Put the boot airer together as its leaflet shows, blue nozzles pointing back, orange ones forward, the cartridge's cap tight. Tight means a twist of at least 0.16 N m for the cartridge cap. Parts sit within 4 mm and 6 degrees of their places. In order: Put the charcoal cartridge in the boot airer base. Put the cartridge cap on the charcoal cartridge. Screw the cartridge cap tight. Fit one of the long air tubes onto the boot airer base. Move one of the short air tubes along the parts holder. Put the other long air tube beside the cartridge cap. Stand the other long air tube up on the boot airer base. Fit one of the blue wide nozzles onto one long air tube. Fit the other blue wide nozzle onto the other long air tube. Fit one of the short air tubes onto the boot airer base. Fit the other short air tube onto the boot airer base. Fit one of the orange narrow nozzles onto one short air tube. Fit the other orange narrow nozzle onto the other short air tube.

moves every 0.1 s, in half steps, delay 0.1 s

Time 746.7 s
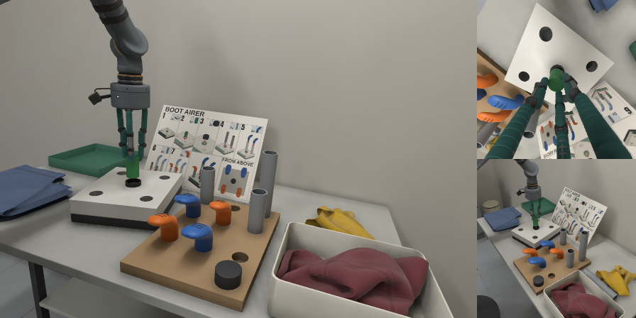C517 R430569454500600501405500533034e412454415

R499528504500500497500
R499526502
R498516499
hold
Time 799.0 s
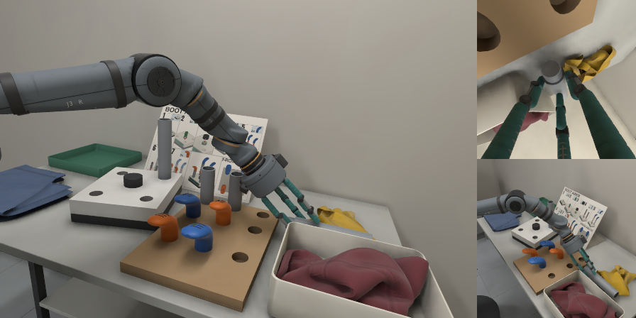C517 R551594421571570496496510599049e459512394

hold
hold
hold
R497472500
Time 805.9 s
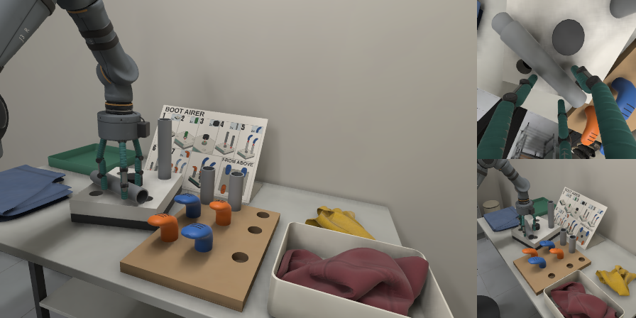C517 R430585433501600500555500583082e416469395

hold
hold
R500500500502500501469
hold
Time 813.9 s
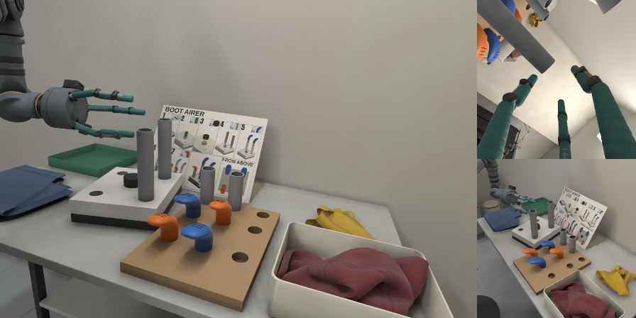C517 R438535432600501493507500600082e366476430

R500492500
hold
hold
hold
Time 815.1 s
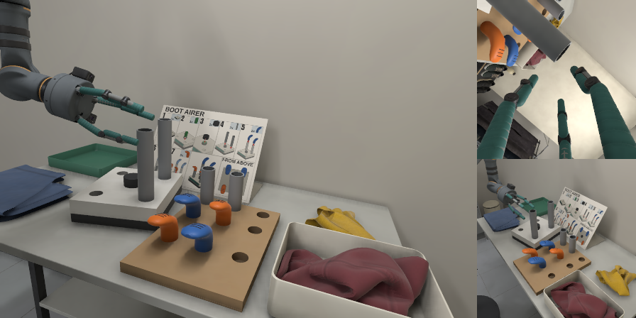C517 R447538418595527487517486598079e377460422

R529526459524526542500e590436422
R530526462520530541500
R529526467518534540500
R530528472517536539500
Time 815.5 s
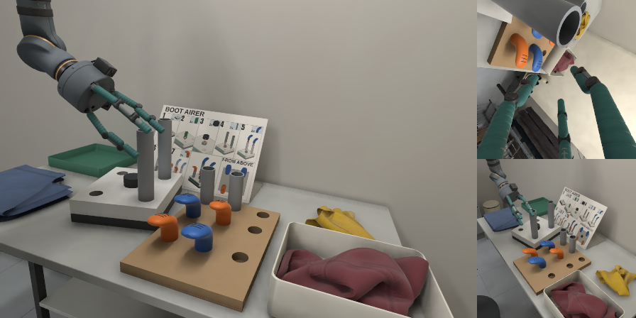C517 R453544408578558478541478588079e396445406

R531528473515536538500
R530528475513538537500
R531530478512540535500
R534532483507540535500
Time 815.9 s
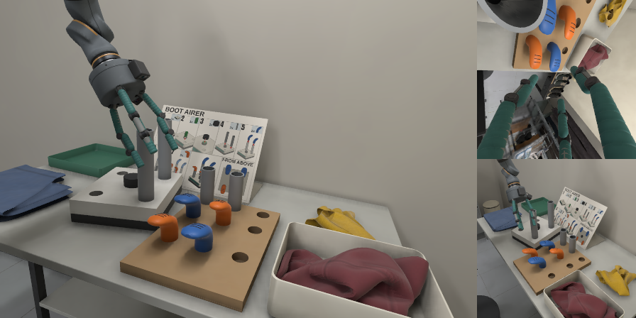C517 R460550402551580468569484570079e414441397

R538534485504540532500
R540536485500542532500
R542538486498542530500
R544540490495538528500
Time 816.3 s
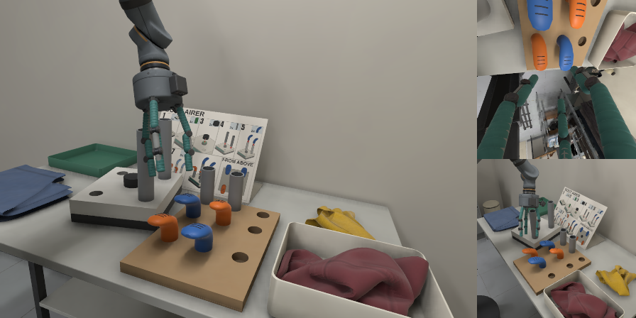C517 R468557398518589459590502544079e433448396

R546542491494532523500
R549544490494526518500
R551544487496520512500
R546542484498512506500
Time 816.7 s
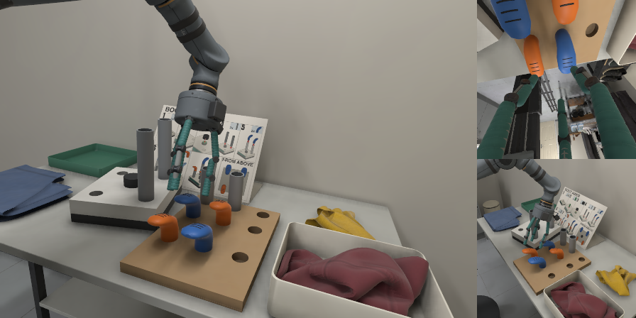C517 R478566395489588454596522518079e451468397

R537536482
R523520489
hold
hold
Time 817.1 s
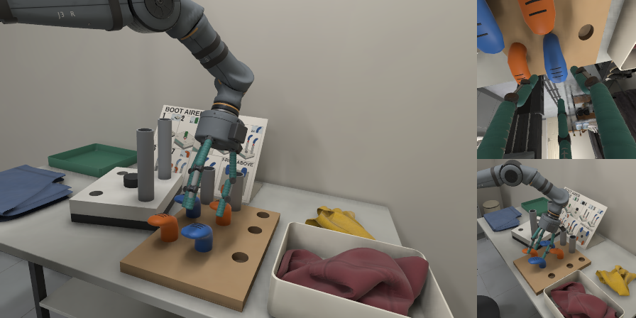C517 R486574392483587453596526513079e458480395

hold
hold
hold
R499516492498500499500
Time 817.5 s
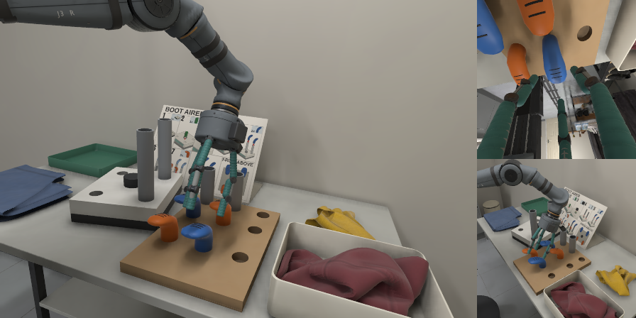C517 R486574392484587454596525513079e458479395

R497534483497500498500
R497542480
R497540480500498497500
R496532482
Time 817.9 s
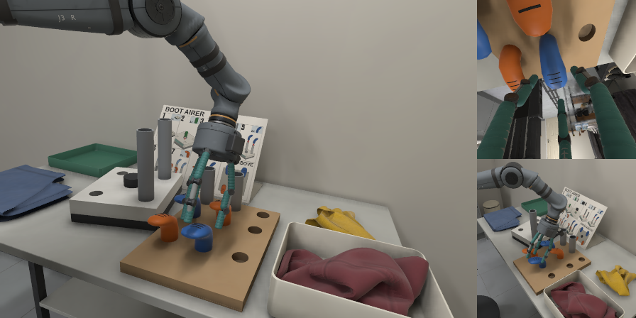C517 R485581389485586452596524513079e459482395

R494522488
R496510495
hold
hold
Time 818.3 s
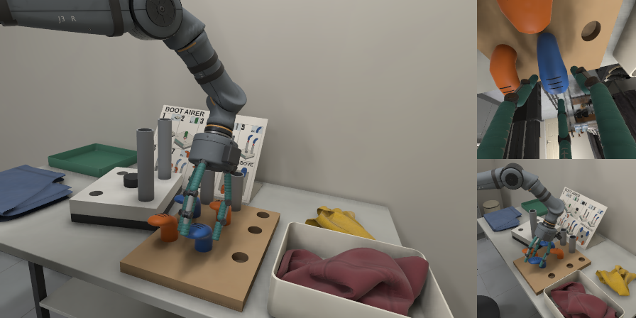C517 R484585386486587452596523514079e459483395

R500500500500500500474
hold
hold
hold
hold
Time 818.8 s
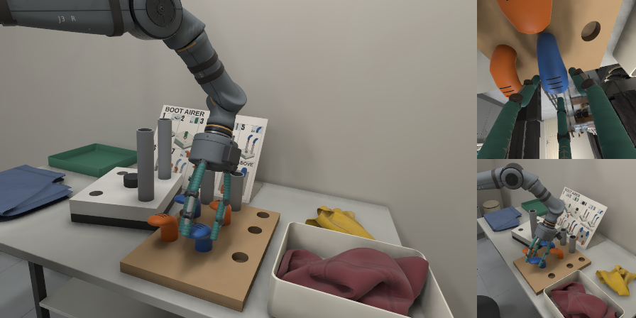C517 R484585386486587452596523513066e459483395

hold
hold
hold
R500496500
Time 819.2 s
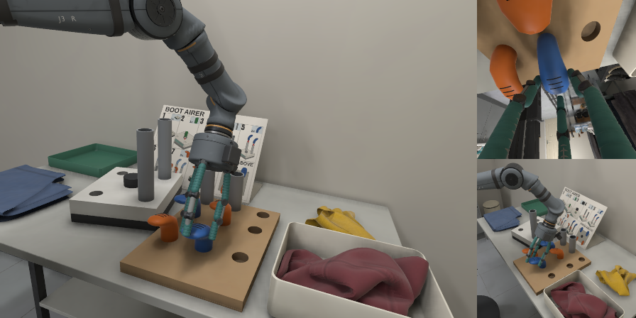C517 R484585386486587452596523514062e459483395

R502474501
R500454500
R498464499
hold
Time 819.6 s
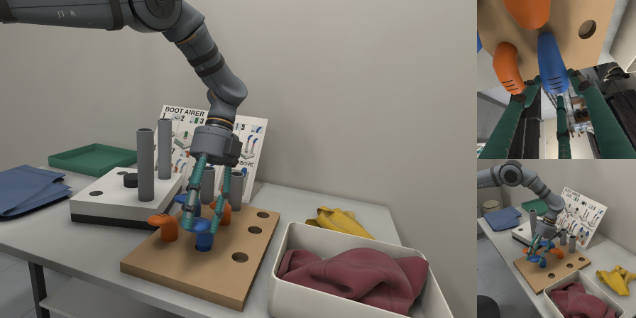C517 R485580387486587452596523514062e458479394

R500500500
hold
R499492502
R493456510500494500500
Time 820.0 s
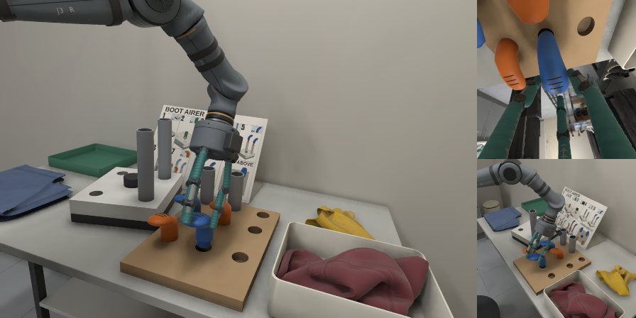C517 R485578386486587452596523514062e458478394

R487420522500484500500
R478404541500466500500
R473406555497448500500
R475416566496438502500
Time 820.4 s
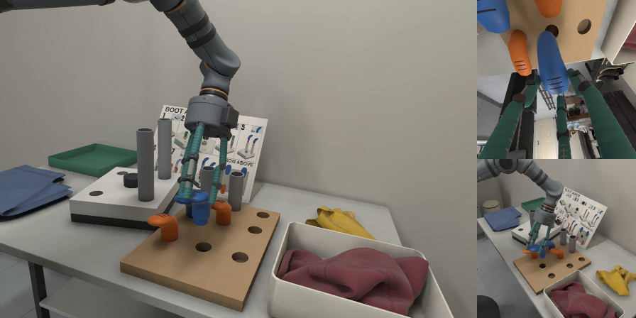C517 R482564391493587452594522527062e451465396

R477426570496436502500
R480434572497436500500
R482436573498436499500
R481440578499436502500
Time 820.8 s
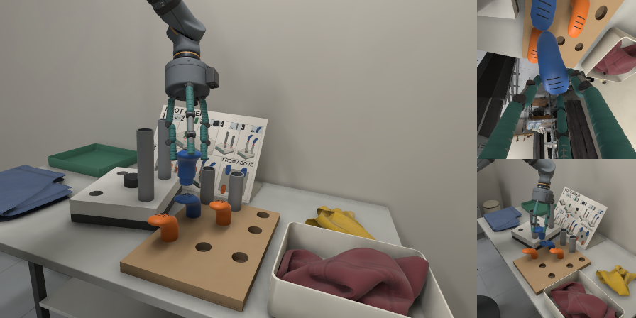C517 R478549405513586452574524563062e435453401

R482442583499436502500e447472502
R483444589500436500500
R485444590500436500500
R480444596500436500500
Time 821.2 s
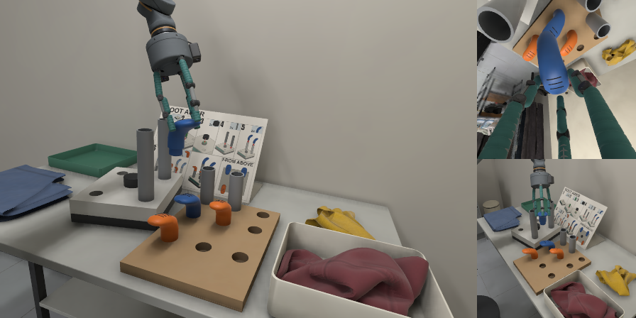C517 R473534425537586465530524592062e422446403

R477444604500436500500
R475448610500440500500
R474454612500448500500
R473464611502460501500
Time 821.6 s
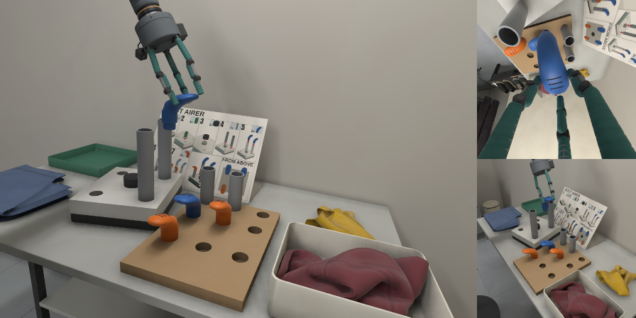C517 R469521447549586486484525595062e413443405

R469476606502472501500
R472490583501484498500
R478500558
R491502530
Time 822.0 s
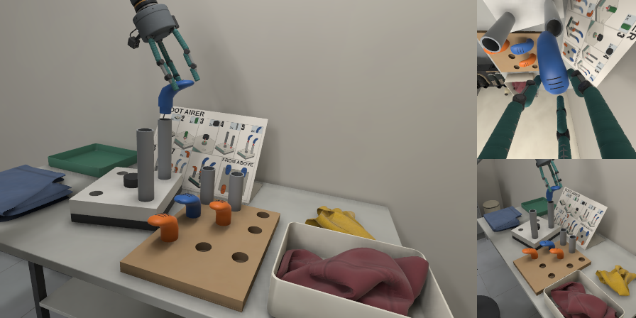C517 R462516469550586496463525590062e408450416

R500500507
hold
hold
hold
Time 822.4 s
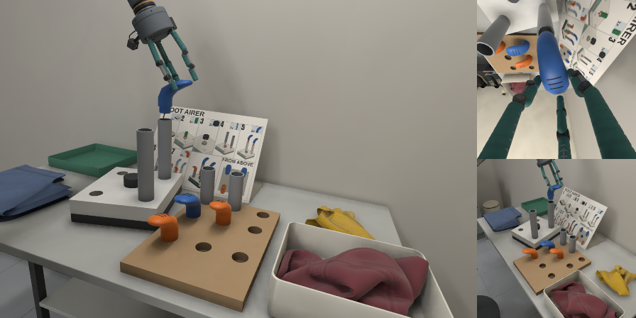C517 R461516473551586497463525589062e407453419

hold
R498510499502502501500
R498520496503504500500
R500522497
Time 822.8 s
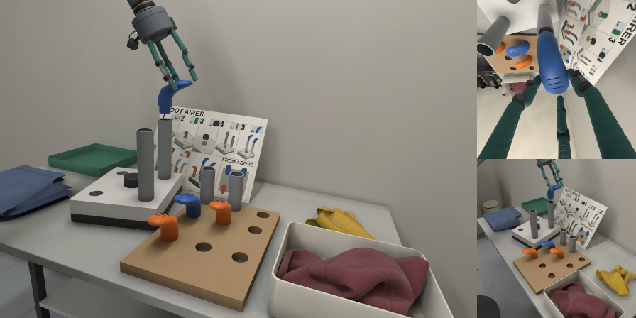C517 R461517473551586497463524590062e407452418

R498520499
R498522499
R500522500
R501524498
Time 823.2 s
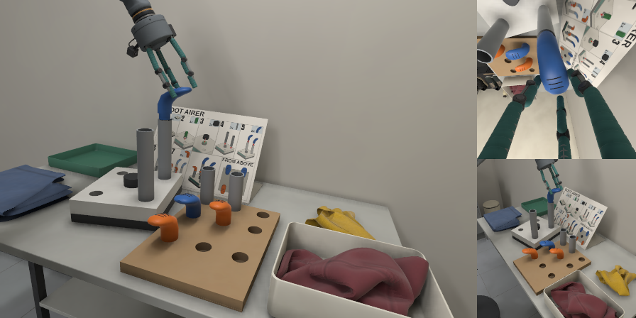C517 R461522472551586497465524590062e407453418

R500524500
R500514500
R498504499
hold
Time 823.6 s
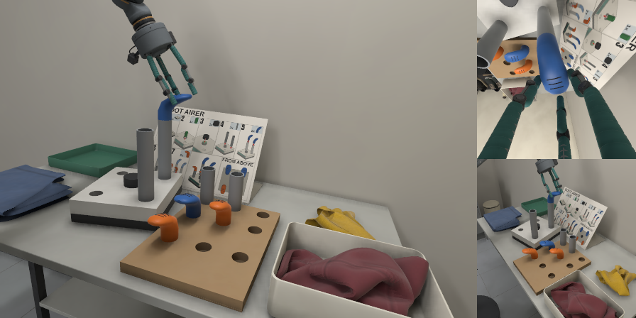C517 R461526472551586497465524590062e408453418

hold
R500502500499500502517
hold
R500502500500500500500
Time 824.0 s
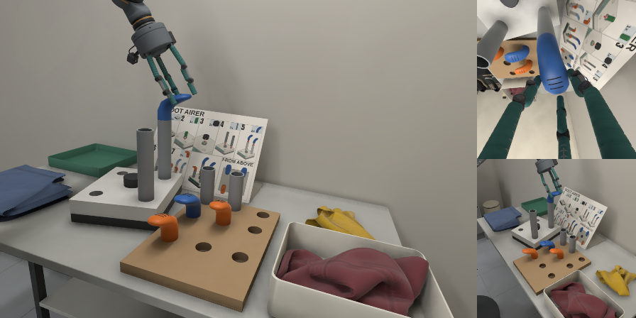C517 R461526472551586498464524590062e408453418

hold
hold
hold
R499496502
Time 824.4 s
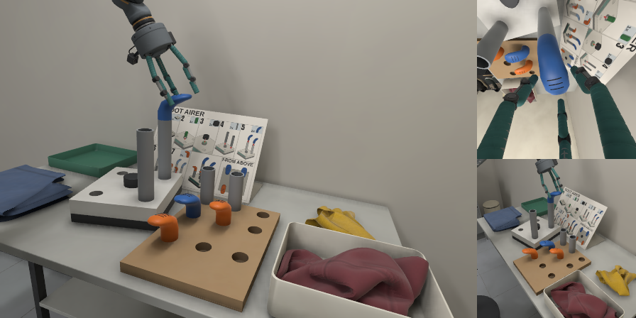C517 R461526472551586498464524590079e408453418

R489478502
R477460498
R474450481502504504500
R483452458504510508497
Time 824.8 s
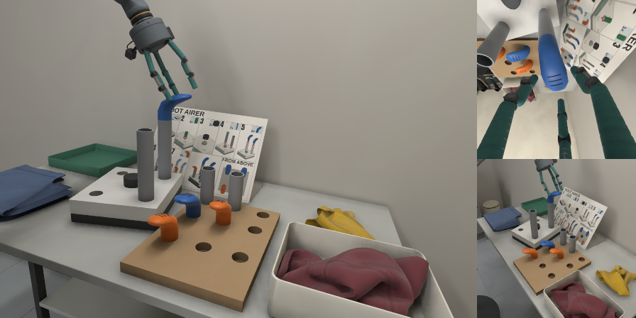C517 R459522472551586498464523590079e406451417

R503468424511522515500
R519490398517534524500
R533520391518542533500
R538548399517544534500
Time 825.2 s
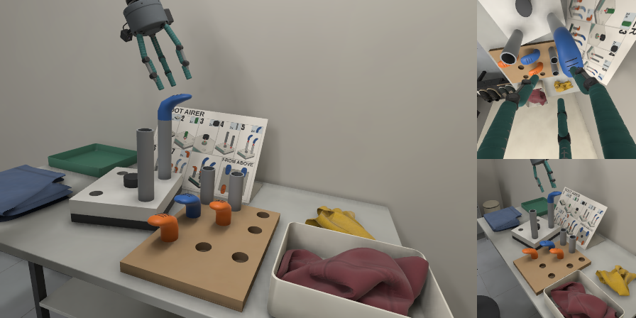C517 R458515458541591498477512596076e410440403

R540576420513544534500e574504447
R539594439510542531500
R539604456507536527500
R535610468505532523500
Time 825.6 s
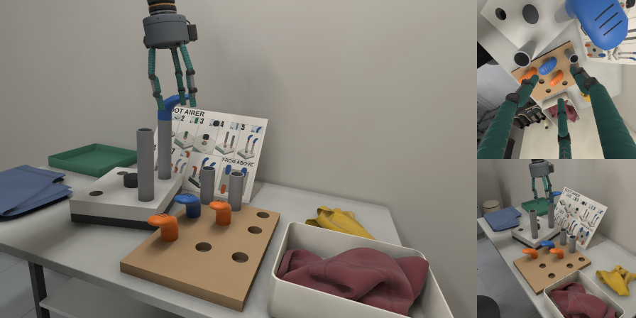C517 R466530439518598499508499600076e425440392

R531614478504526518500
R529616484502520514500
R524614487501514508500
R520608490502508504500
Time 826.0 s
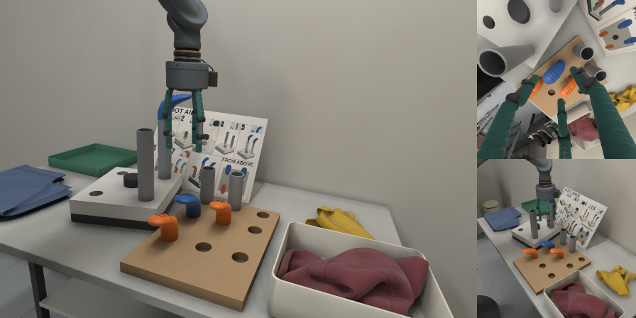C517 R473555434503600500528500596076e439451395

R510586493
R505560493
R502530497501500498500
hold
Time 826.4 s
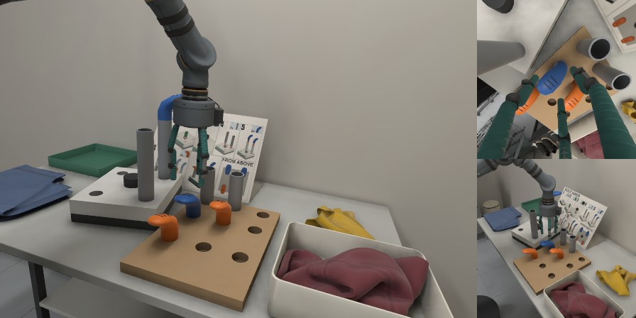C517 R476574432500600500531500595076e446462398

hold
hold
R502516501
R502534501501500498500
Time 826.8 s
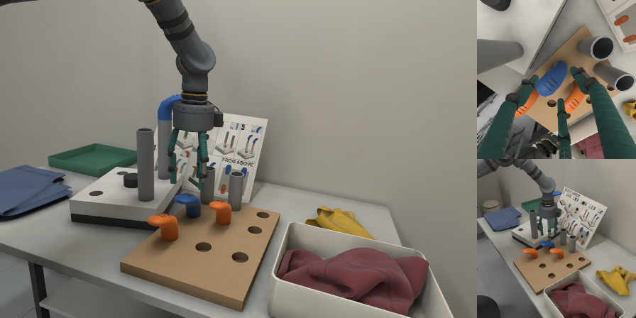C517 R476575432501600501532499595076e446463398

R502550501
R500552500501500498500
R500542500
R500526500501500498476
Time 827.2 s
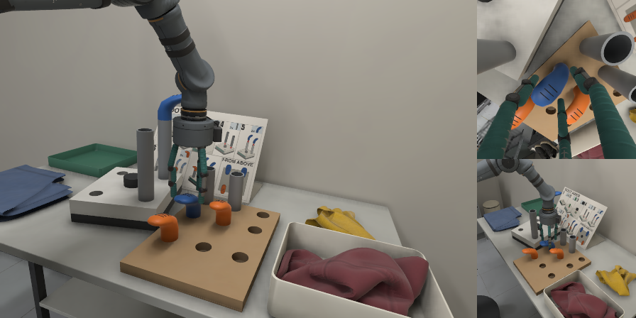C517 R476585432501600501532499595076e448469400

R500512500
R500504500
hold
hold
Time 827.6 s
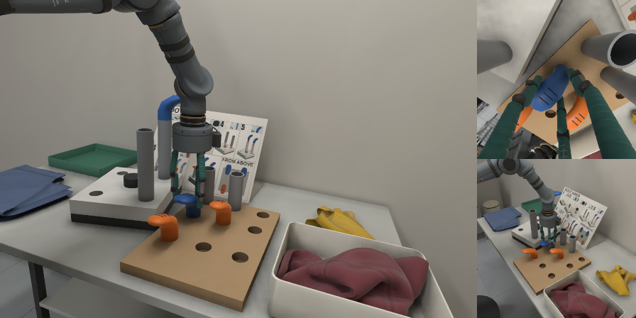C517 R476588432502600501532498595063e448471401

hold
hold
hold
hold
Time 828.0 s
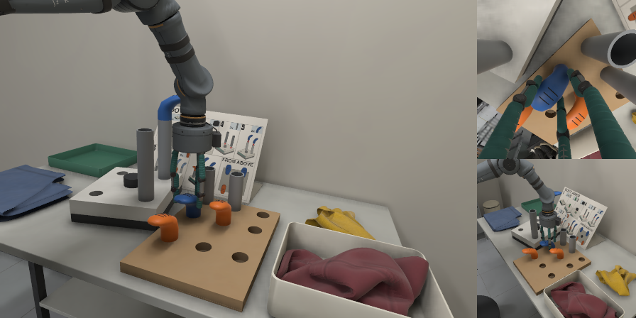C517 R476588432502600501532498595061e448471401

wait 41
R500496500
R500474500
R500446500
R497418500500492500500
R496398499499480502500
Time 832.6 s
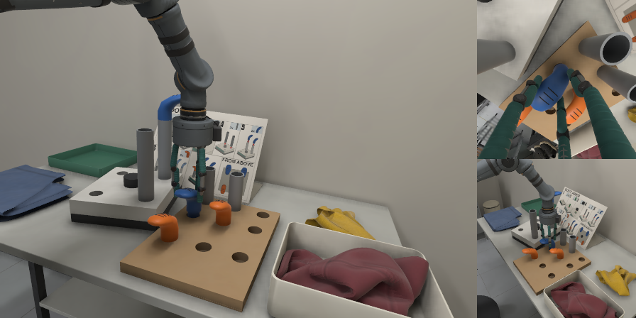C517 R476582432502600502532498595061e447467400

R492388497499458502500e480440463
R490386497497436500500
R490394497497426500500
R487406501499422502500
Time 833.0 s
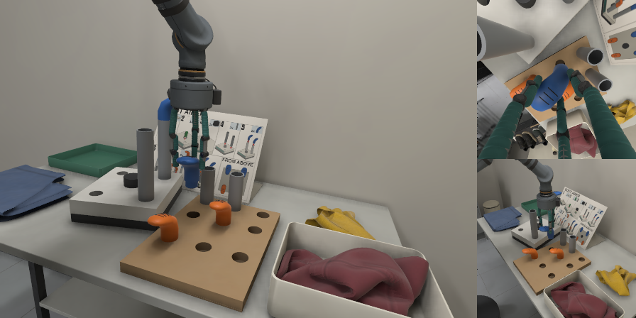C517 R475559431503600502502498600061e442453392

R485416504499420502500
R484422506497420500500
R479426505497420500500
R475428507497420500500
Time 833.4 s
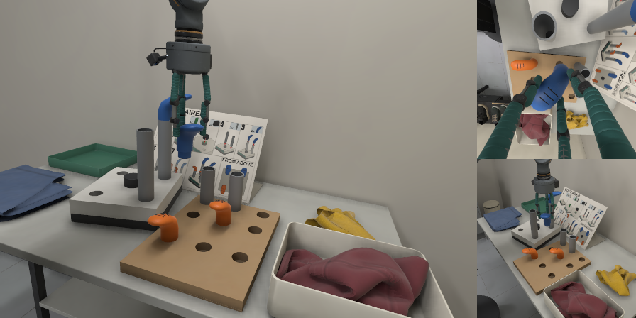C517 R472542432502600502452499588061e436445387

R468432507497422500500
R461436507499422502500
R442444505499426502500
R429456503499434502500
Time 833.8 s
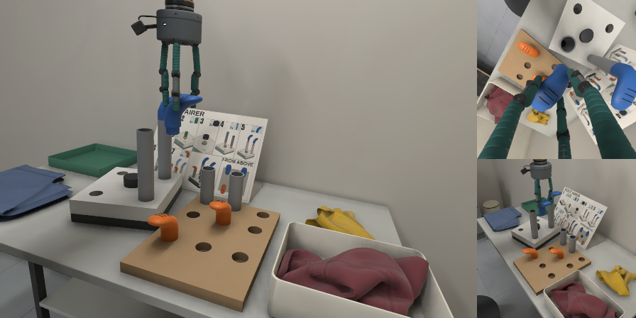C517 R465524433501600502408500539061e431439385

R430480499497458500500
R442500495497484500500
R468506497
hold
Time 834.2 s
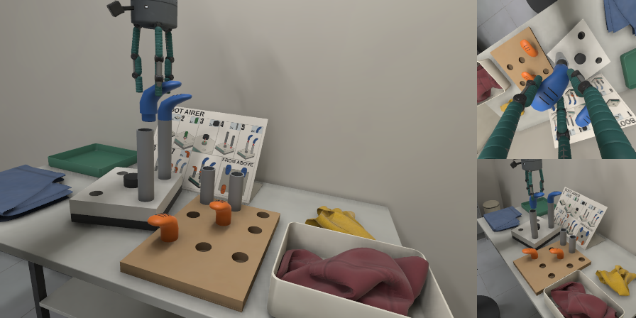C517 R450519433501600501400501507061e423434382

hold
hold
hold
hold
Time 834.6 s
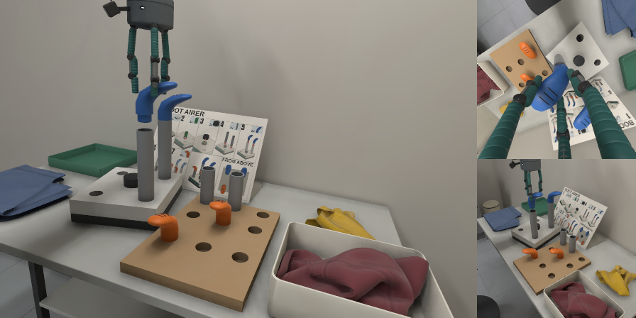C517 R449519433500600500400500507061e422434382

R500500500
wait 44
R500502500
R501512498502500501500
R501522498
